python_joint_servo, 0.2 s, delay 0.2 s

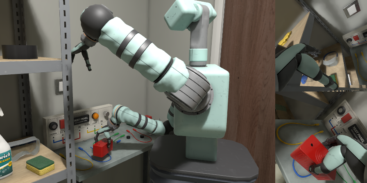R joints 14 15 -23 113 30 -108 74, 441 -164 79, 1 0 -100, 98 -19 1, 49, tips 13 9 105, 18 70 105, 4 71 105. L joints 124 38 -85 86 119 -96 105, 488 -21 479, 0 0 -100, -100 0 0, 81, tips 13 10 103, 18 -89 104, 3 -90 105. Torso joints 361. Base. Camera 36 862 564, 21 -96 -18, -98 -22 2
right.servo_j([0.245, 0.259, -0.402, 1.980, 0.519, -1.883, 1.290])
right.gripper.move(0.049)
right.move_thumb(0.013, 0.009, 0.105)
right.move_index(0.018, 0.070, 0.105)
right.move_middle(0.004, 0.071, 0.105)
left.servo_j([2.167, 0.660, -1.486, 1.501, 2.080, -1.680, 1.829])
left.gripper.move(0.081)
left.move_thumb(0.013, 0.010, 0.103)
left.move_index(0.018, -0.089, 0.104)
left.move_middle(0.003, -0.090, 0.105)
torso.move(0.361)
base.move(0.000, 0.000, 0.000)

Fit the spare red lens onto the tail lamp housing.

right.servo_j([0.086, 0.378, -0.228, 2.185, 0.652, -1.944, 1.259])
right.gripper.move(0.035)
right.move_thumb(0.014, 0.029, 0.101)
right.move_index(0.018, 0.057, 0.104)
right.move_middle(0.004, 0.062, 0.104)
left.servo_j([2.167, 0.660, -1.486, 1.501, 2.080, -1.679, 1.828])
